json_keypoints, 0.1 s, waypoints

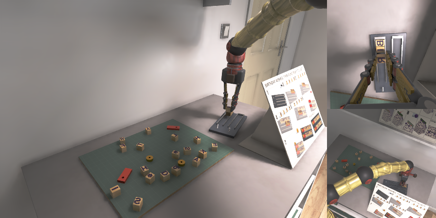R 624 -528 73, -1 -1 -100, -100 -9 1, 23. Base. Camera 307 345 445, 59 -70 -40, -77 -64 -1
{"arm": {"points": [625.2, -527.6, 193.4, 646.1, -526.4, 73.2, 602.8, -530.4, 73.5]}, "base": [0.0, 0.0, 0.000]}

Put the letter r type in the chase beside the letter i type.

{"arm": {"points": [624.8, -528.2, 191.3, 644.2, -527.0, 71.1, 603.8, -530.8, 71.5]}, "base": [0.6, 0.1, 0.001]}
